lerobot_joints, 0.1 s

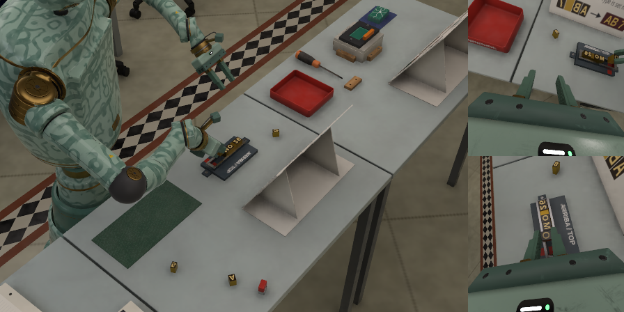R joints 71 28 -98 104 53 -47 46, 457 27 68, 34 57 -75, 86 -51 1, 20. L joints 3 69 -24 129 49 -49 43, 431 285 111, 64 -30 -70, -42 -91 0, 42. Torso joints 367. Base. Camera 772 -1332 1474, -13 68 -72, 98 18 -1
{"right_j1.pos": 70.6, "right_j2.pos": 27.7, "right_j3.pos": -98.0, "right_j4.pos": 104.0, "right_j5.pos": 52.8, "right_j6.pos": -46.9, "right_j7.pos": 45.8, "right_grip.pos": 18, "left_j1.pos": 2.9, "left_j2.pos": 69.5, "left_j3.pos": -23.9, "left_j4.pos": 128.8, "left_j5.pos": 49.3, "left_j6.pos": -48.8, "left_j7.pos": 42.6, "left_grip.pos": 38, "t1.pos": 366.6, "forward.pos": 0.0, "left.pos": 0.0, "turn_left.pos": 0.0}

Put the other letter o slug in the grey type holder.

{"right_j1.pos": 70.9, "right_j2.pos": 27.3, "right_j3.pos": -98.3, "right_j4.pos": 103.1, "right_j5.pos": 53.5, "right_j6.pos": -45.9, "right_j7.pos": 44.5, "right_grip.pos": 0, "left_j1.pos": 3.0, "left_j2.pos": 69.5, "left_j3.pos": -23.9, "left_j4.pos": 128.7, "left_j5.pos": 49.3, "left_j6.pos": -48.8, "left_j7.pos": 42.6, "left_grip.pos": 38, "t1.pos": 366.6, "forward.pos": 0.0, "left.pos": -0.1, "turn_left.pos": 0.0}
